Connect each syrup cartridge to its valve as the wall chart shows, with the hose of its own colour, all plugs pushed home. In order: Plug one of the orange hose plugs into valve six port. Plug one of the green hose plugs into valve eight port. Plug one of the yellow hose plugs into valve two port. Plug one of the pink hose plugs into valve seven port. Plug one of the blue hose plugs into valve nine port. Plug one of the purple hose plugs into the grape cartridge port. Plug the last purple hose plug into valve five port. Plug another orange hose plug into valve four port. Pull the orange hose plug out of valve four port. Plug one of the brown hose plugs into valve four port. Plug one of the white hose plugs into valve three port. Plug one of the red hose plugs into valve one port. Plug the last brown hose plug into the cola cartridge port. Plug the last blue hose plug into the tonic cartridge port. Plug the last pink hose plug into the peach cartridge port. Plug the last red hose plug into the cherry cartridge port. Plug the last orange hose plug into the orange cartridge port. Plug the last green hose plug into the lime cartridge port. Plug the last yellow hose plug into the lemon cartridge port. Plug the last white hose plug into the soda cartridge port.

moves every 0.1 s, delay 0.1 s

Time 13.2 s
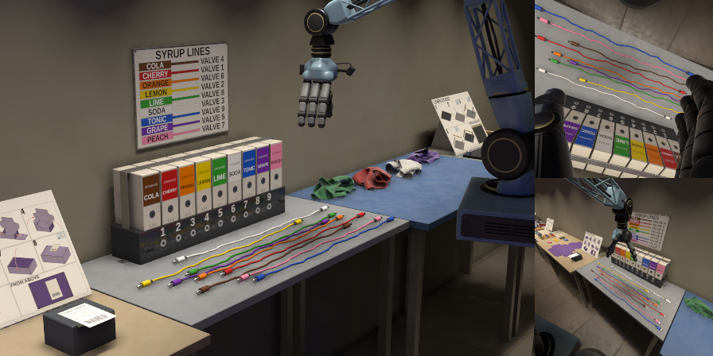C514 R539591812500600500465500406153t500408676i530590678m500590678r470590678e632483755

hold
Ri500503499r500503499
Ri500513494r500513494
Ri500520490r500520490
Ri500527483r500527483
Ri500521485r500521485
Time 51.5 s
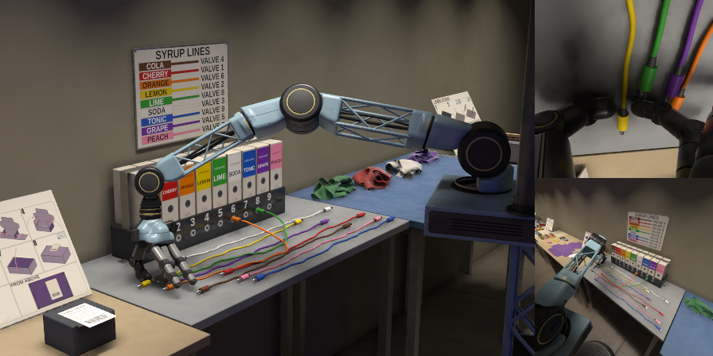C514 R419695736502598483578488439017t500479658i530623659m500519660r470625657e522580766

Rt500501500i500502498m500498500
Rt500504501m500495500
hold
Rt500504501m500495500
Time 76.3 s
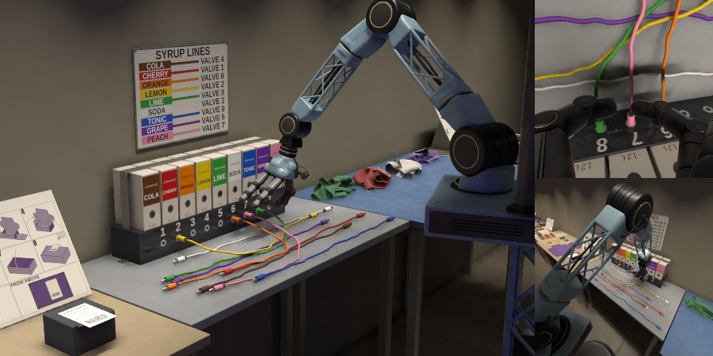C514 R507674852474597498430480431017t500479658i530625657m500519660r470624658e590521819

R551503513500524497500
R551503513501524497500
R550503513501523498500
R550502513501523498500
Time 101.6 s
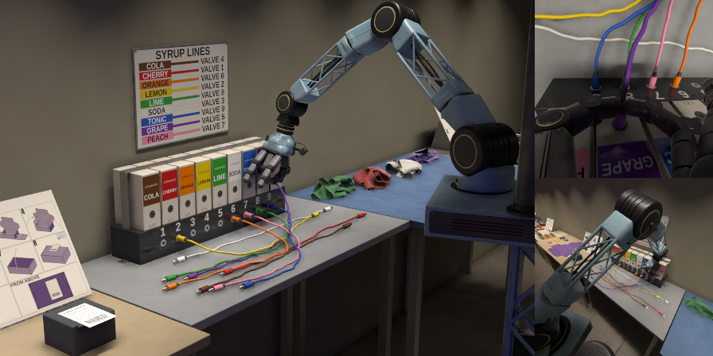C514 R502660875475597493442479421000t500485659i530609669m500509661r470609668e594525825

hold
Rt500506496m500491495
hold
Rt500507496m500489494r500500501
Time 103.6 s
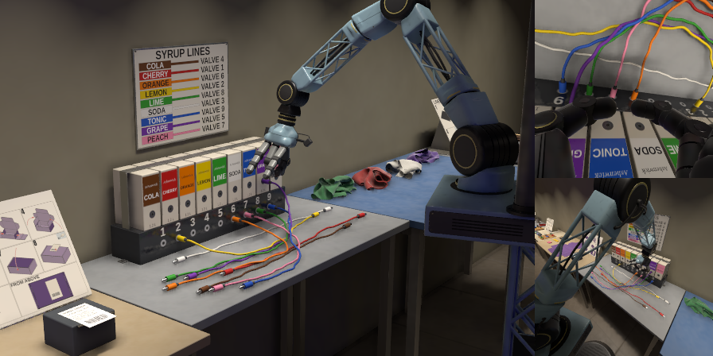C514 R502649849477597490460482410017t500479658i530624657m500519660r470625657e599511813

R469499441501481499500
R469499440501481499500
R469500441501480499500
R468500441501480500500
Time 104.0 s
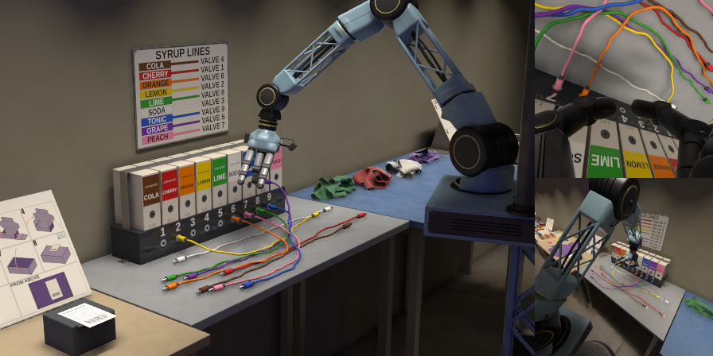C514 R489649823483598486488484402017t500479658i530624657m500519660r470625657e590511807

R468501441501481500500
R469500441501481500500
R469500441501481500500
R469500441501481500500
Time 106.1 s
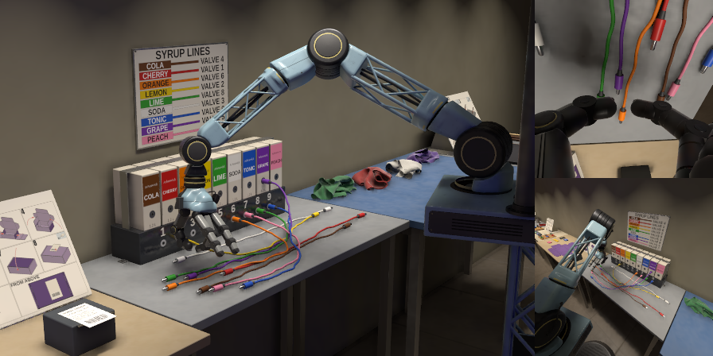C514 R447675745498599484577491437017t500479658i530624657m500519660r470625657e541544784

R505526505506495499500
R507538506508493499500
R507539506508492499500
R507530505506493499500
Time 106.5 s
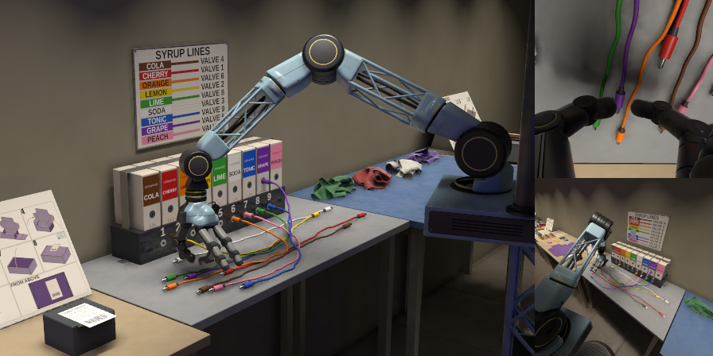C514 R449687748500600492582495443017t500479658i530624657m500519660r470625657e538547781

R504517503504496500500
R502507501
hold
hold
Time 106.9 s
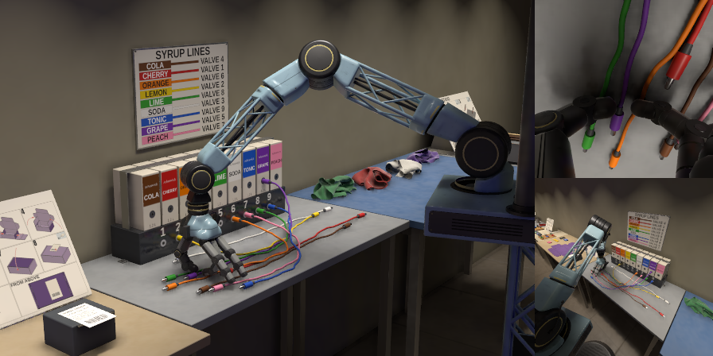C514 R451694749501600496585497447017t500479658i530624657m500519660r470625657e535551778

hold
hold
hold
R499501501501500499500
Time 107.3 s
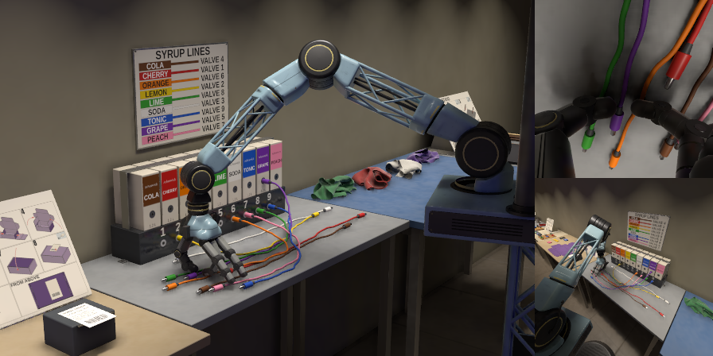C514 R451694749501600497585498447017t500479658i530624657m500519660r470625657e535551778

R499502501
R500503500
R501502500
R501502500
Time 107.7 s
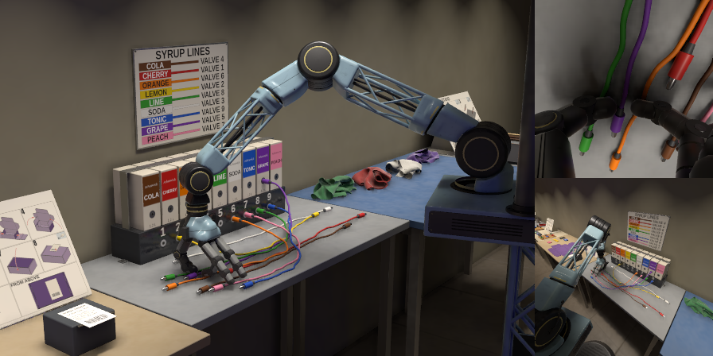C514 R450694749501600498585497447017t500479658i530624657m500519660r470625657e534552777

Rt500504500m500497500
Rt500505500m500496500
Rt500505500m500496500
Rt500504500m500495500
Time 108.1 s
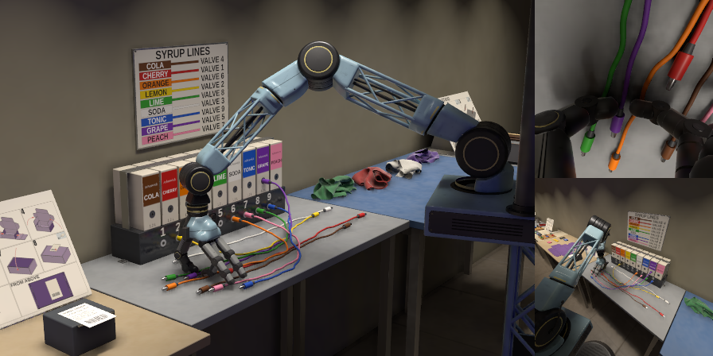C514 R450695749501600498585498447011t500482658i530624657m500516660r470625657e534552777

Rt500503500
Rt500503500m500496500
Rt500504500m500496500
Rt500504500m500496500
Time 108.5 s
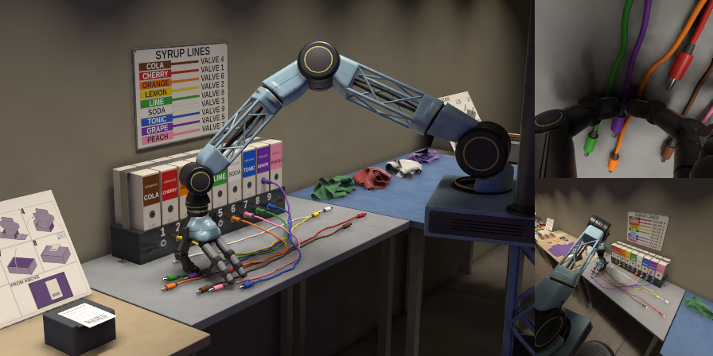C514 R450695749501600498585498447004t500485658i530624657m500512660r470625657e534552777

Rt500501500m500496500
Rt500499500m500495500
Rt500501499i500499501m500497499r500499501
Rt500504498i500496504m500495497r500493506
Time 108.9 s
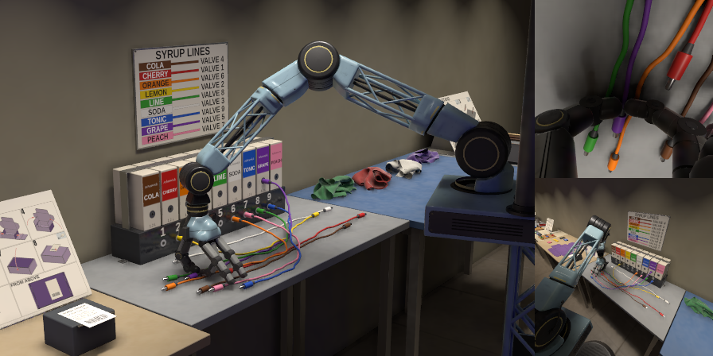C514 R450694749502600498585497447002t500486658i530624657m500510661r470625657e534552777

Ri500493506
Ri500492506r500492506
Ri500492506r500492506
Ri500492506r500492506
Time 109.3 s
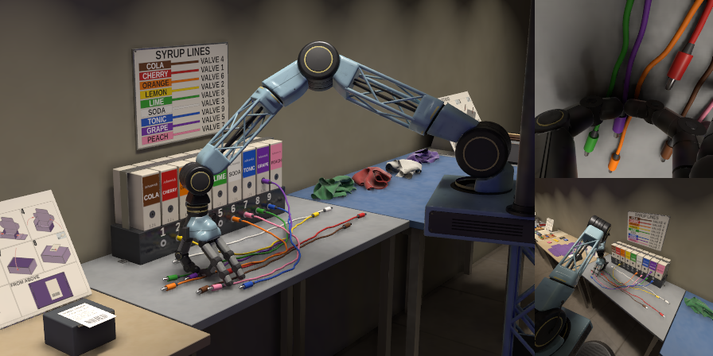C514 R450694749502600497585497447000t500487658i530617663m500510660r470617663e534552777

Ri500492505r500492505
Ri500492505r500492505
Ri500492505r500492505
R500495500i500495503
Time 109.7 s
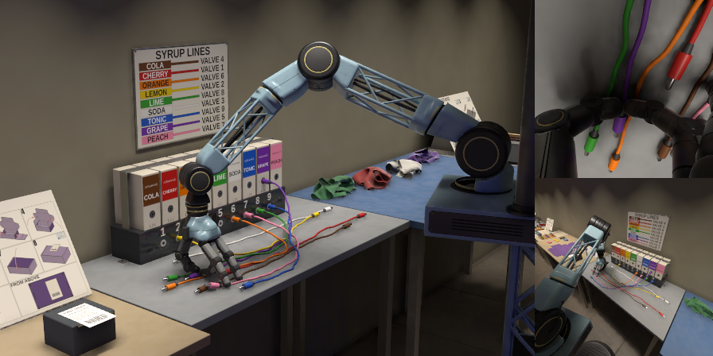C514 R450694749502600497585497447000t500487658i530609668m500510660r470610668e534552777

R500484501i500500501r500499501
R501471504500502501500i500504497r500503498
R505458510499507500500i500506496r500505497
R509456517498512499500
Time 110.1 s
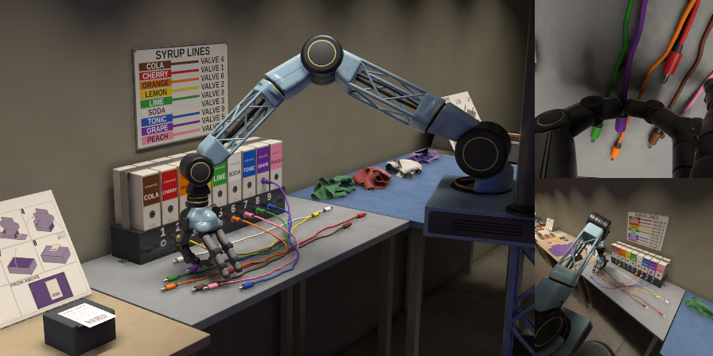C514 R451686750501600497584497445000t500487658i530609669m500510660r470609668e537548778

R511464525498517499500i500501499r500501500
R514476529498520499500
R515484531497522499500
R515489531497522499500i500501500r500501499
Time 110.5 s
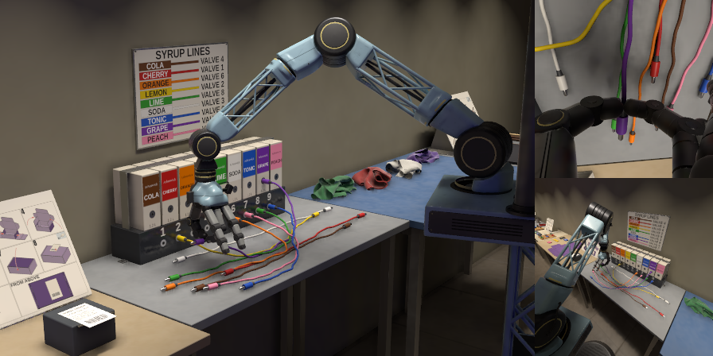C514 R456672760501600494567495426000t500487658i530611667m500510660r470612667e546536783

R515494533497521499500i500502499r500503498
R516498533497521499500i500502499r500502498
R516499534497521500500i500502499r500502499
R516499534497521500500r500502499
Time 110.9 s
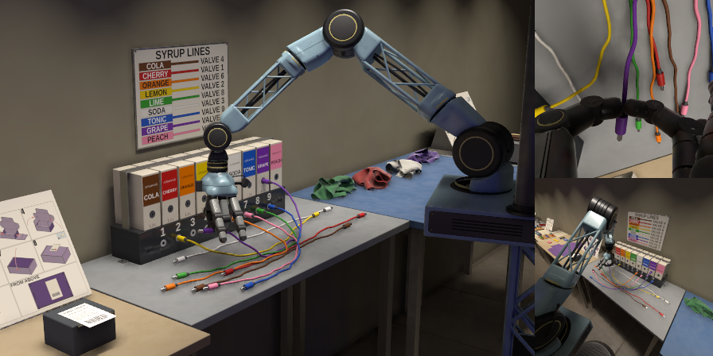C514 R463670774499599489540491409000t500487658i530613666m500510660r470613666e553530789

R516500533497521500500i500501499r500501499
R516500533498521500500r500504497
R516500533498522501500r500503498
R516500533498522501500r500501499
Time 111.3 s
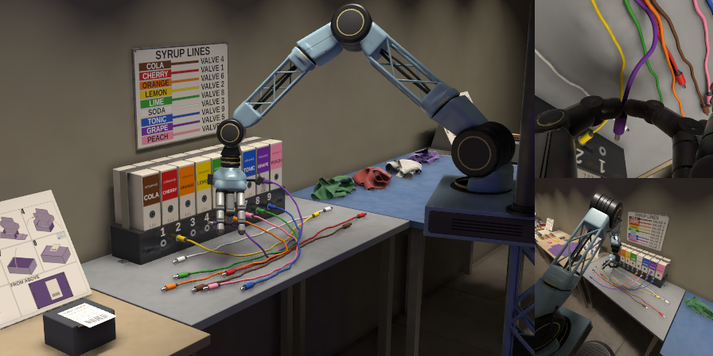C514 R469670788494599487509488401000t500487658i530614665m500510660r470617663e560526795

R517500533497521501500r500501499
R516500533498521502500r500501499
R517501533498521502500r500499501
R516503532498521502500
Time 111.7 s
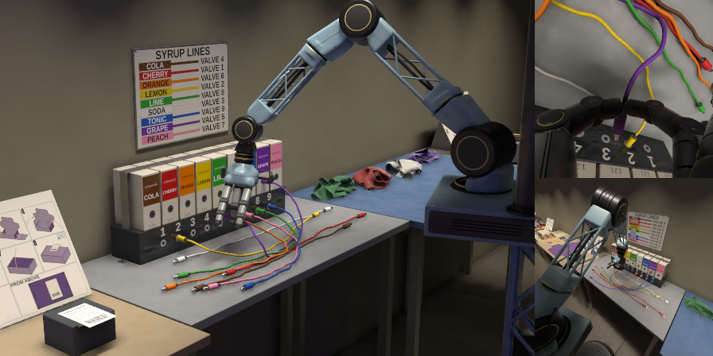C514 R476670802487598487478484404000t500487658i530614665m500510660r470618663e567523800

R515506531498521502500r500499501
R513514529499521502500r500501499
R510525527499521502500r500502498
R503531523499518502500
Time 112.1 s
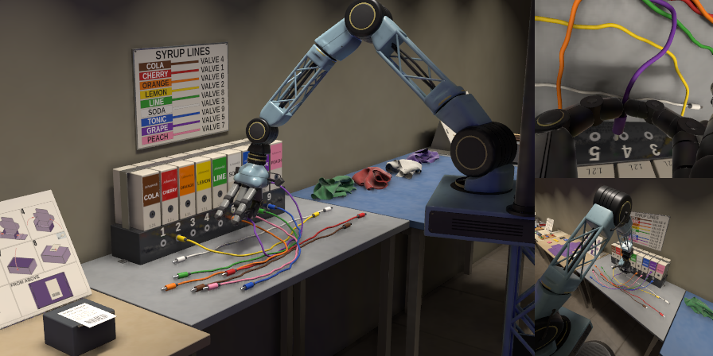C514 R482674815480597489449480416000t500487658i530614665m500510660r470617664e572521803

R495527518500510501500
R492518512501504500500
R495508505
hold
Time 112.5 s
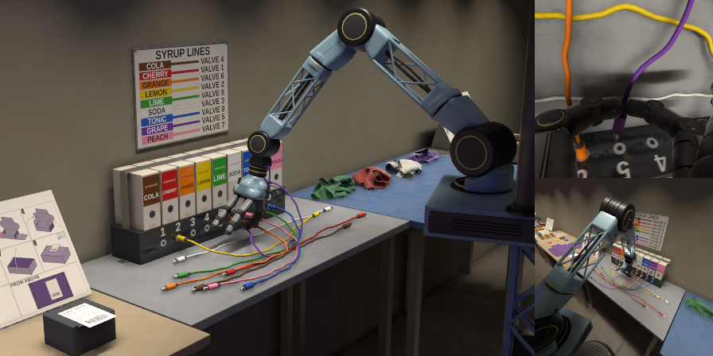C514 R480684822478597491438479424000t500487658i530614665m500510660r470615666e567528807

R500499500500500501500
R500500500i500499501r500504497
Ri500497502r500503498
R497500502500498499500i500496503r500501499
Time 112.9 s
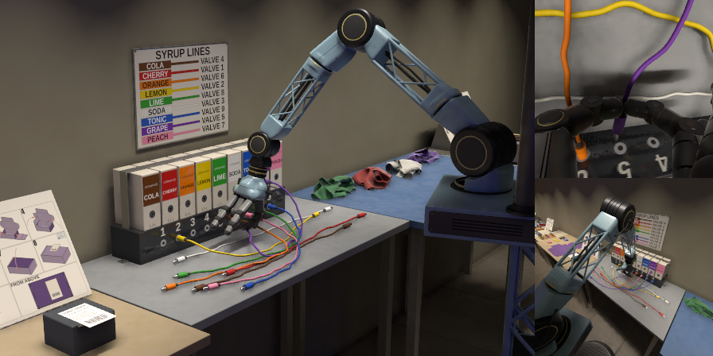C514 R480684822477597491438479424000t500487658i530614665m500510660r470616665e567529808

R489499507498495496500i500496503
R482499512496492494500i500497502
R480500515495491493500r500497502
R485500511496493495500
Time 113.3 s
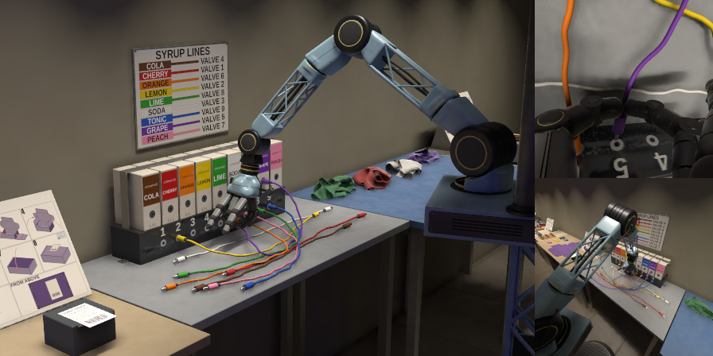C514 R475684826484598486444480420000t500487658i530609669m500510660r470616665e565534810

R492500505i500501499
R498499501500499499500i500502499r500498501
R501499500500500500500i500501499r500498501
R500500500i500499500r500497502
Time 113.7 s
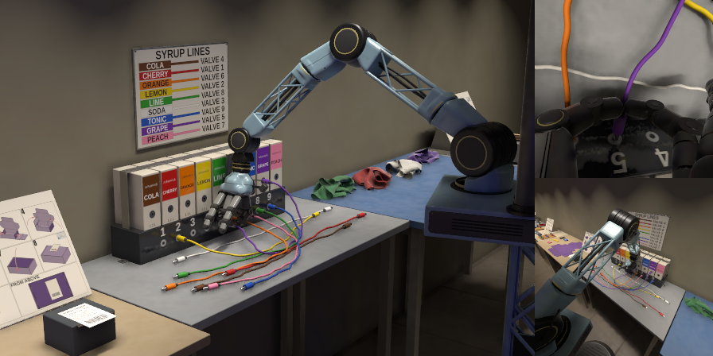C514 R472684828489598483447480418000t500487658i530610668m500510660r470612667e562540813

R499501501i500498501r500497502
R497503501
R496505502r500498501
R496505503
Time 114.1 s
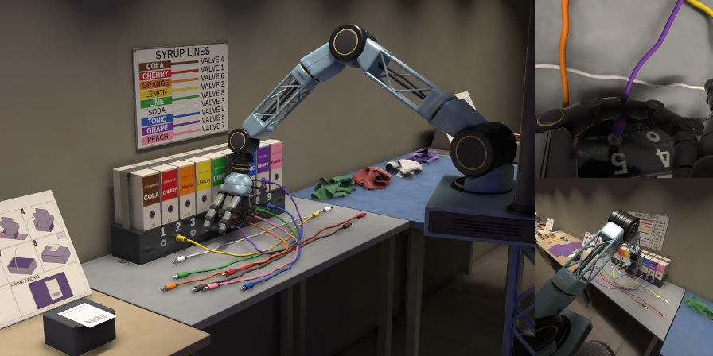C514 R472685828488598483447479418000t500487658i530609669m500510660r470609669e562540813

R497503503501501502500
R498500502503503505500
R500498502505505508500
R501497503506506509500
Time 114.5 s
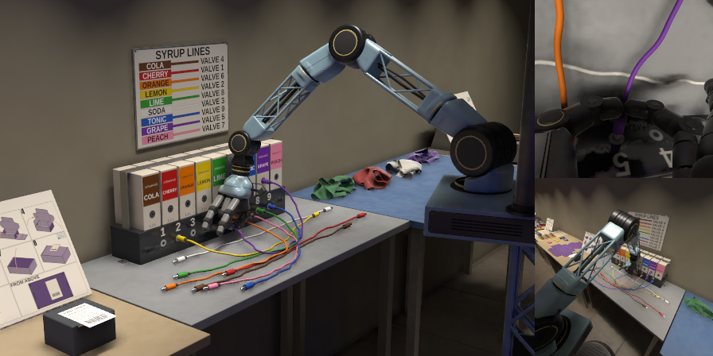C514 R470686829484598486445479419000t500487658i530609669m500510660r470608669e562541813

R501498503505505507500i500501500r500502499
Rm500494497
R499500500501501501500t500504498r500501500
Ri500499500m500493496
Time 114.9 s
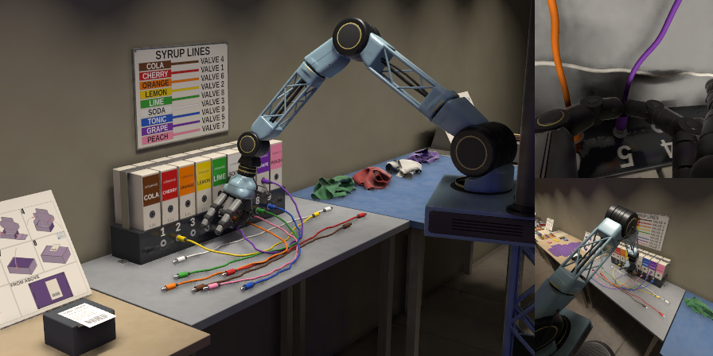C514 R471685830475597492442479421000t500487658i530610668m500510660r470610668e564536811

Rt500505498m500492496r500499501
R499499501t500505497m500491495r500500499
R497499502t500506497i500501499r500501499
R495498504i500502499m500490494r500501499
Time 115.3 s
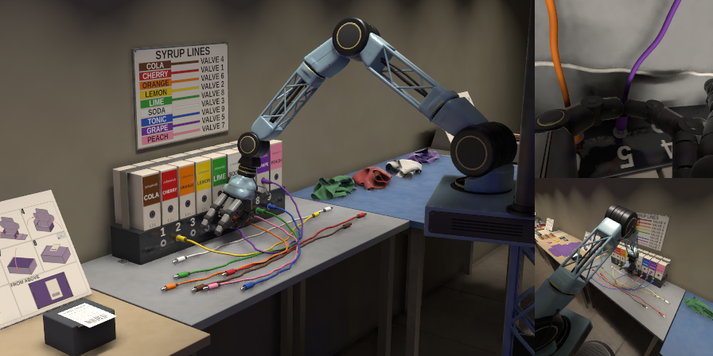C514 R471685830475597493442479421000t500487658i530609669m500510660r470609669e564535811

R493497505t500507496m500489494
R493498505m500488493
R493498505t500508496m500487493
R493498506t500508495i500499501m500487492r500499500
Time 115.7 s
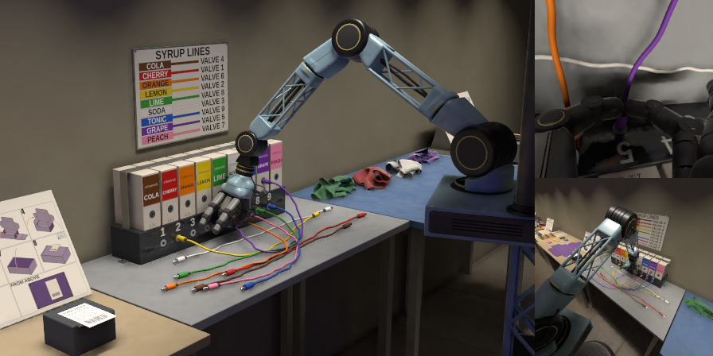C514 R469685831475597493442479421000t500487658i530611668m500510660r470610668e564536811

R492498507t500509495i500498501m500486492r500499501
R491498507m500485491r500499501
R491498507t500510494i500498501m500484490r500498501
R492498506t500511493i500498501m500483490
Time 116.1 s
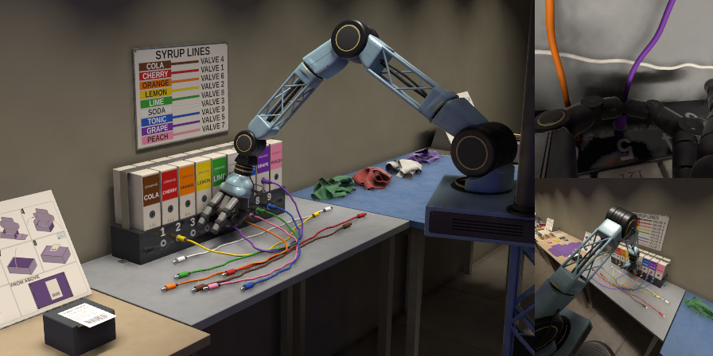C514 R468685832475597493442479421000t500487659i530608669m500510660r470609669e563537811

R492497506
R491497507t500512493i500498502m500482489r500499501
hold
Rt500513492i500497502m500480488r500497502
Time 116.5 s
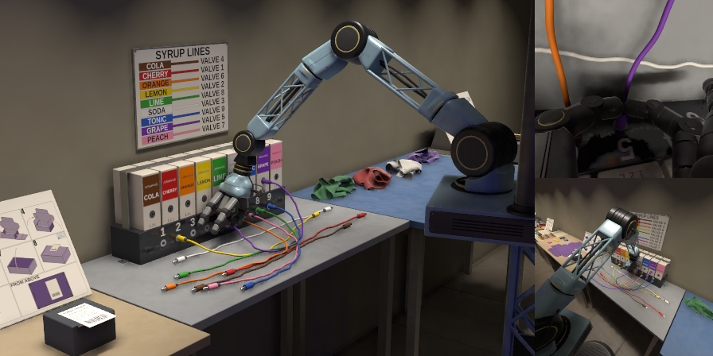C514 R468685832476597492442479421000t500487659i530607670m500510660r470607670e563538812

hold
Rt500514491m500479486r500497502
R499501501500500500500i500499501r500498501
R499499501t500510493i500504498m500484490r500503498
R498497501500500501500t500500497i500513491m500497496r500513491
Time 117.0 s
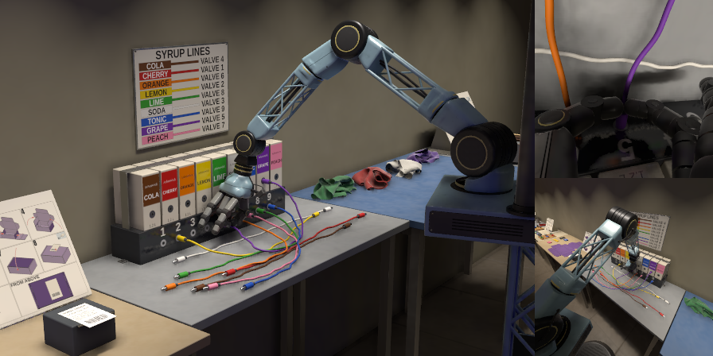C514 R468685832476597492442479421000t500487658i530604672m500510660r470604672e563538812

R497496501t500493499i500519486m500507499r500518488
Rt500492500i500514489m500509500r500517488
Rt500493500i500509493m500509501
R500500500t500494500m500504501
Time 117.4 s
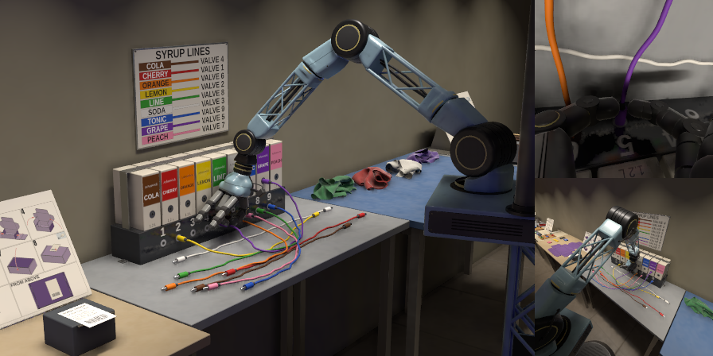C514 R467684832475596493442479422012t500481658i530622659m500516660r470622659e563537812

R501499500t500498500
R504488497
R508474493t500501500
R512457490
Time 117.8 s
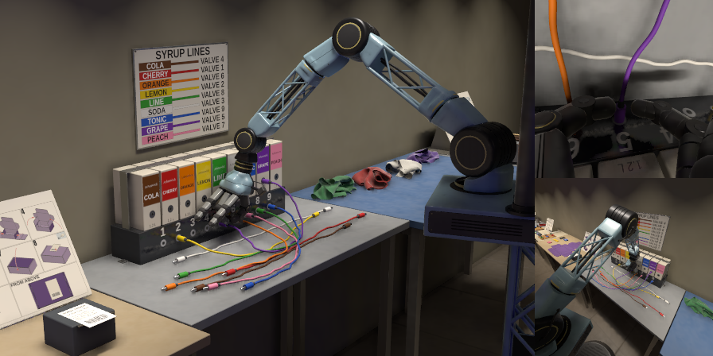C514 R468681832475596493442479421018t500478658i530625657m500519660r470625657e564536811

R515447488500499500500
R515443484500498499500
R514445478500496499500
R506458464500490499500
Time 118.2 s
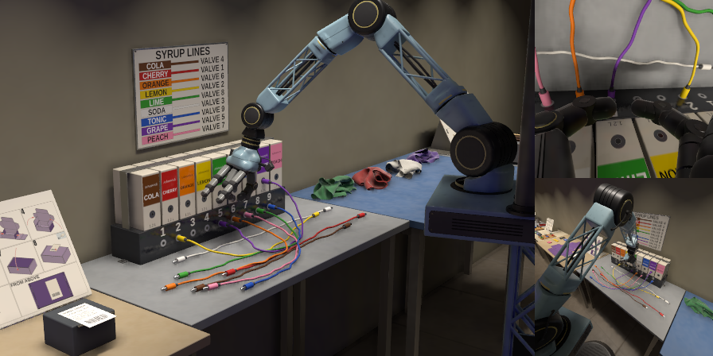C514 R474659826474596493443479420017t500479657i530625657m500519660r470625657e574520805

R498474450501483498500
R491489441501479498500
R488497437501477498500
R488501438501476498500
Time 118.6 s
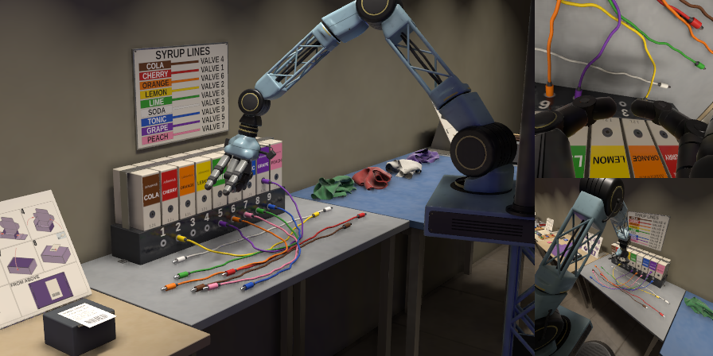C514 R473649804478597489465482408017t500479657i530625657m500519660r470625657e578511796

R487500439501476499500
R488500438501477499500
R488500438502477499500
R488500438502477500500e481505481
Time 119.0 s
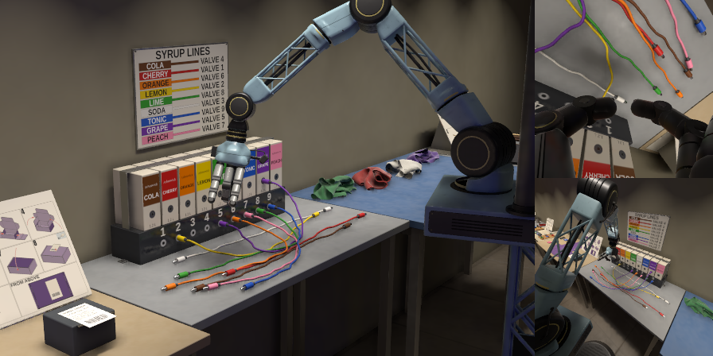C514 R468649778485598485498484401017t500479657i530625657m500519660r470625657e572513791

R487500438501477500500e481506481
R488500439501477500500
R488500439502477500500
R488501438502477501500
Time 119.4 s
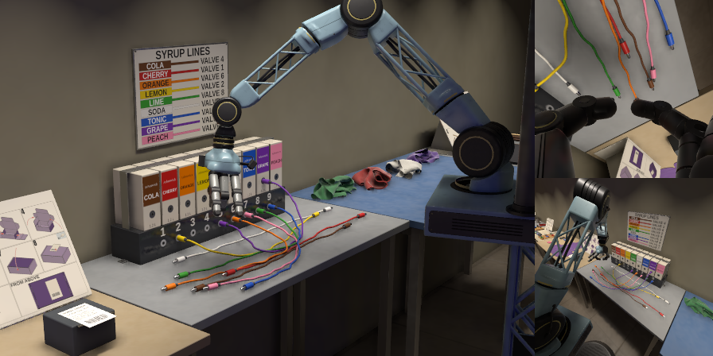C514 R462650752491598483532487406017t500479657i530625657m500519660r470625657e563516783

R489504440501477501500
R490519448501478501500
R492536458501481501500
R494551470501485501500
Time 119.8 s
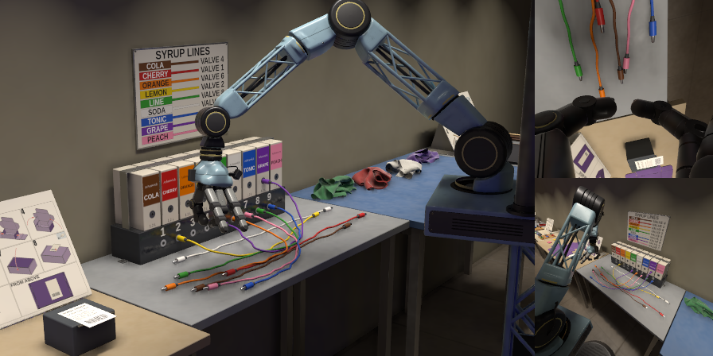C514 R458655728496599484561490421017t500479657i530625657m500519660r470625657e553522775

R497556482500488501500
R498549490500491501500
R499537495500494501500
R500520496
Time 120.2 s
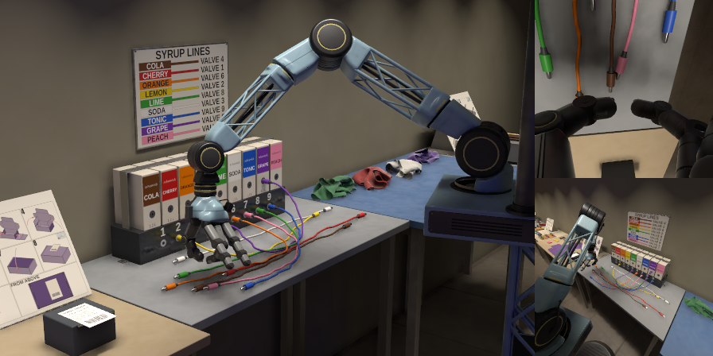C514 R456676720498599484573490433017t500479657i530625657m500519660r470625657e541537772

hold
R500499501500500501500
hold
hold
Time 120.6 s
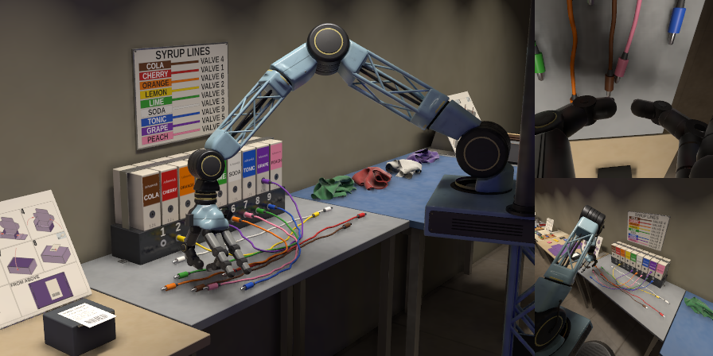C514 R456680720498599484575491434017t500479657i530625657m500519660r470625657e539540771

hold
R500502501500505500500t500497500m500503500
R499505502499509500500t500494500m500506500
R497507502499513500500m500506500
R497508504499516500500
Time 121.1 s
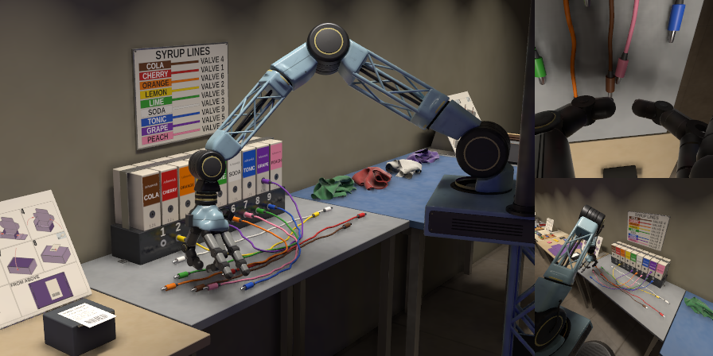C514 R456681720496599484570491429022t500477658i530625657m500521660r470625657e539540771

R497508503498518500500
R497508502498518501500
R496509503499517501500
R496510503499517501500
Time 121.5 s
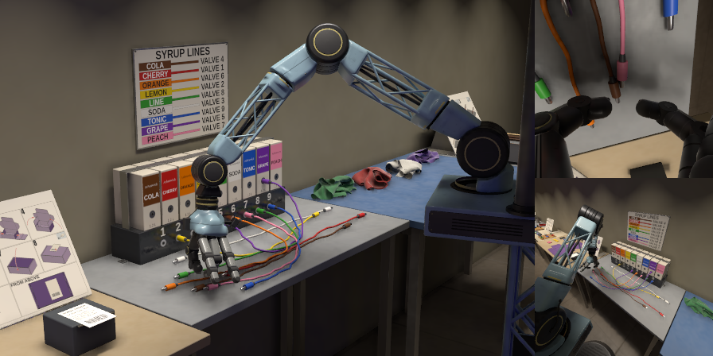C514 R454684721492598483550489414029t500473657i530625657m500525660r470625657e538539768

R497515503499517501500
R498518503499516501500
R498516502499510500500
R499511501500505500500
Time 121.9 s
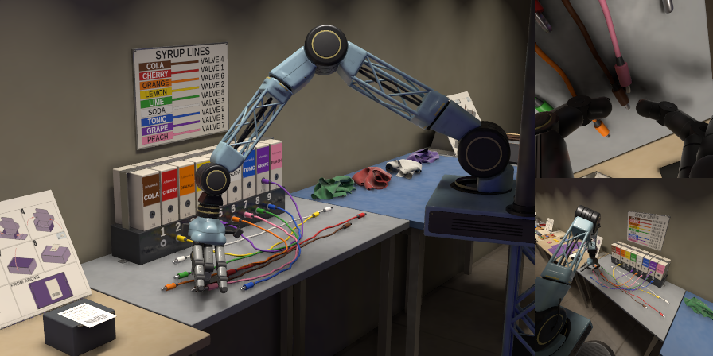C514 R453690723487598484527488405029t500473657i530625657m500525660r470625657e537540764

R500506502
hold
hold
hold
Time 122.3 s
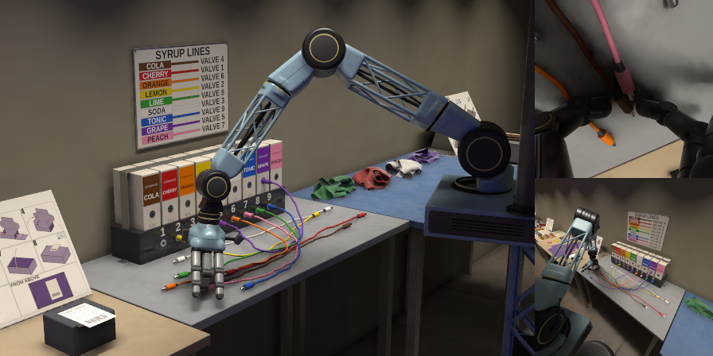C514 R452693723486598484523488403029t500473657i530625657m500525660r470625657e536542763

hold
R500501499
R500502500
R500503500
R500502500t500503501m500498500
Rt500507501m500495500
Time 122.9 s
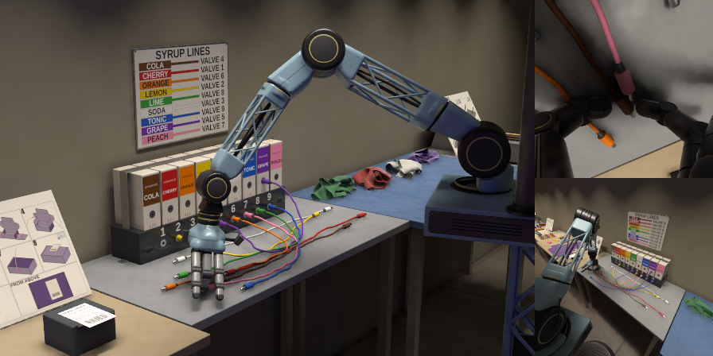C514 R452694723486598484523488404029t500473657i530625657m500525660r470625657e535542762

Rt500506500m500495500
Rm500495500
Rt500503500m500495500
Rm500495500
